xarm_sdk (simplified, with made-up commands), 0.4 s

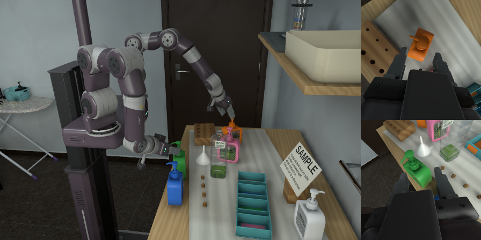R 300 -108 191, 38 77 -51, 89 -46 -2, 56. L 524 257 205, 34 37 -86, 74 -67 0, 56. Base. Camera 518 -1069 742, -16 90 -40, 99 17 -3
right.set_servo_cartesian([300.5, -107.8, 190.7, -177.2, -59.1, 60.2])
right.set_gripper_position(507)
left.set_servo_cartesian([524.2, 256.7, 205.0, 179.9, -30.3, 47.7])
left.set_gripper_position(510)
base.move(0.0, 0.0, 0.0)

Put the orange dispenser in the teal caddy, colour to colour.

right.set_servo_cartesian([289.5, -75.9, 166.6, -180.0, -60.2, 67.2])
left.set_servo_cartesian([523.9, 257.2, 204.7, 180.0, -30.3, 47.7])
